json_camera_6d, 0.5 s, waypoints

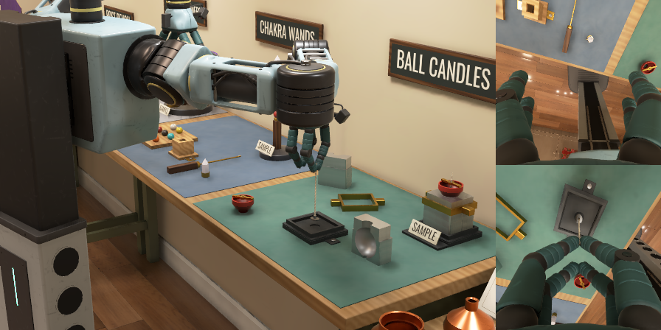R 125 -6 1513, 1 94 33, -63 26 -73, 0, tips 19 -5 131, 19 9 132, -19 6 131, -19 -6 131. L -163 -247 1776, 1 94 33, 73 22 -65, 112, tips 19 66 131, 19 -66 131, -19 -66 131, -19 66 131. Camera 643, -1 -94 -33
{"right": {"position": [0.125, -0.006, 1.513], "rotation": [0.776, 0.202, -0.597, -0.630, 0.263, -0.730], "gripper": 0.000, "thumb": [0.019, -0.005, 0.131], "index": [0.019, 0.009, 0.132], "middle": [-0.019, 0.006, 0.131], "ring": [-0.019, -0.006, 0.131]}, "left": {"position": [-0.163, -0.247, 1.776], "rotation": [0.688, -0.242, 0.684, 0.725, 0.222, -0.652], "gripper": 0.112, "thumb": [0.019, 0.066, 0.131], "index": [0.019, -0.066, 0.131], "middle": [-0.019, -0.066, 0.131], "ring": [-0.019, 0.066, 0.131]}}

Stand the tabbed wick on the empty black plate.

{"right": {"position": [0.125, 0.010, 1.518], "rotation": [0.776, 0.202, -0.597, -0.630, 0.263, -0.730], "gripper": 0.000, "thumb": [0.019, -0.001, 0.130], "index": [0.019, 0.002, 0.129], "middle": [-0.019, 0.002, 0.129], "ring": [-0.019, -0.001, 0.129]}, "left": {"position": [-0.163, -0.247, 1.776], "rotation": [0.688, -0.243, 0.683, 0.725, 0.221, -0.652], "gripper": 0.112, "thumb": [0.019, 0.066, 0.131], "index": [0.019, -0.066, 0.131], "middle": [-0.019, -0.066, 0.131], "ring": [-0.019, 0.066, 0.131]}}
